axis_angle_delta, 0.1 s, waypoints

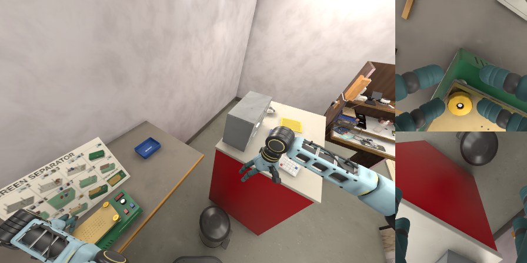R 418 -257 255, 0 0 -100, 0 100 0, 112, tips 19 -66 131, 19 66 131, -19 66 131, -19 -66 131. L 231 539 96, 1 9 -100, 99 -15 0, 29, tips 19 23 109, 19 -22 109, -19 -23 109, -19 23 109. Base. Head 0 43. Camera 136 0 776, 73 0 -68, 0 -100 0

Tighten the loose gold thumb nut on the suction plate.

right position: 0.0 0.0 0.0; rotation: 0.00 1.00 -0.10 0.2; thumb: 0.0 0.0 0.0; index: 0.0 0.0 0.0; middle: 0.0 0.0 0.0; ring: 0.0 0.0 0.0
left position: -0.1 0.1 0.0; gripper: 2.5; thumb: 0.0 -0.3 0.0; index: 0.0 0.3 0.0; middle: 0.0 0.3 0.0; ring: 0.0 -0.3 0.0
base: 0.0 0.0 0.0
head: -0.2 -0.2
